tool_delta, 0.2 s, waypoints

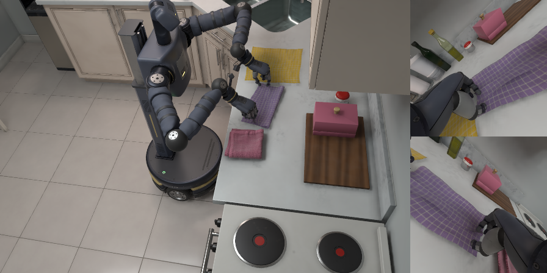R 70 1262 1149, 13 99 -5, 93 -14 -33, 12, tips 15 28 124, 15 66 125, 7 44 74, -10 40 66, -22 39 59. L 154 1262 1361, 13 99 -5, -93 14 33, 12, tips 15 -28 124, 16 -66 125, 7 -44 74, -10 -41 66, -21 -40 58. Base. Camera 2196, -9 77 64, 99 11 0

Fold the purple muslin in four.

R501484497500500500499t501500499i500500500m500500500r500500500l500500500 L500516497500500500499t500500500i500500500m500500500r500500500l500501501 B500500500
